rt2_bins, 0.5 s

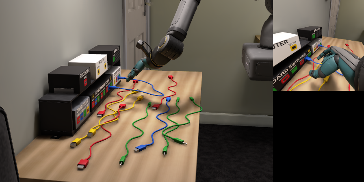R 575 122 847, 70 7 -71, 11 -99 0, 28, tips 13 11 104, 13 67 105, 5 37 62. Base. Camera 320 1387 1165, 17 -95 -28, -98 -18 -1

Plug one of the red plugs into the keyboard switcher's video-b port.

0 139 208 123 128 125 143 201 128 132 128 128 122 128 128 128 128 128 128 128
